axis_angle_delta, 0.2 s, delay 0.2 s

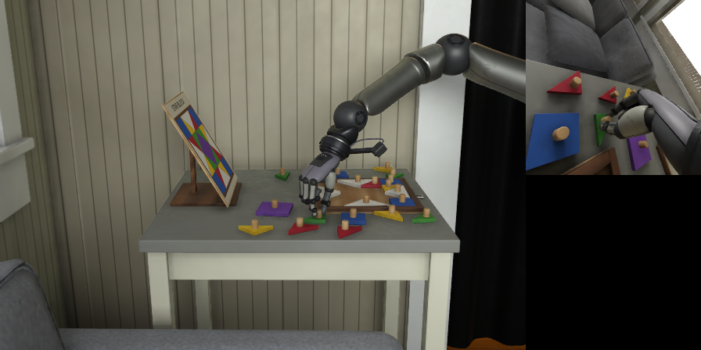R 565 20 25, 0 1 -100, 60 80 0, 2, tips 13 29 105, 13 51 106, 6 36 62, -8 33 55. Base. Camera 363 1117 406, 27 -93 -27, -96 -27 -2

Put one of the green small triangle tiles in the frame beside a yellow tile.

position: 0.0 0.0 1.5; rotation: 0.05 0.19 0.98 0.5; gripper: 0.0; thumb: 0.1 1.0 -0.4; index: 0.2 -1.0 -0.4; middle: 0.0 0.0 -0.5; ring: 0.0 0.0 -0.3
